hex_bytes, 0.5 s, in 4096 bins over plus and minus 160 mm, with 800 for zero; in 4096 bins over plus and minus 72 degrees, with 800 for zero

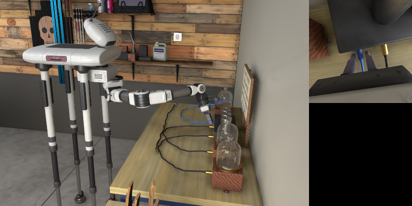R 353 682 1660, 37 92 -7, -20 1 -98, 28. Base. Camera 728, 0 32 95, 100 -1 0

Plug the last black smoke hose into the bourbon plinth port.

6CD76C62B8188037D3BF2800800800
